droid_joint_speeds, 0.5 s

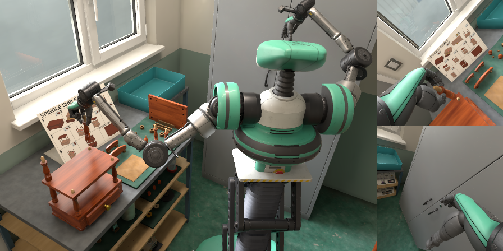R joints 113 37 -74 79 -103 94 -140, 556 -169 570, 0 0 -100, 100 0 0, 96, tips 15 -12 123, 21 106 124, 4 106 125, -13 107 122, -28 104 102. L joints -33 49 94 90 54 -95 -14, 113 759 356, -1 1 -100, -73 -68 0, 17, tips 16 -35 121, 23 -67 124, 3 -66 122, -10 -40 66, -22 -39 60. Torso joints 366. Base. Camera -998 390 1112, 82 -4 -57, -3 -100 3

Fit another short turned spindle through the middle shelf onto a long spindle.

[0.00, 0.00, 0.00, 0.00, 0.00, 0.00, 0.00, 0.00, 0.000, 0.000, 0.000, 0.000, 0.000, 0.000, 0.000, 0.000, 0.000, 0.000, 0.000, 0.000, 0.000, 0.000, 0.000, 0.02, -0.08, -0.05, -0.01, -0.01, 0.07, -0.04, 0.98, 0.000, 0.000, 0.000, 0.000, 0.000, 0.000, 0.000, 0.000, 0.000, 0.000, 0.000, 0.000, 0.000, 0.000, 0.000, 0.000, 0.000, 0.000, 0.000]
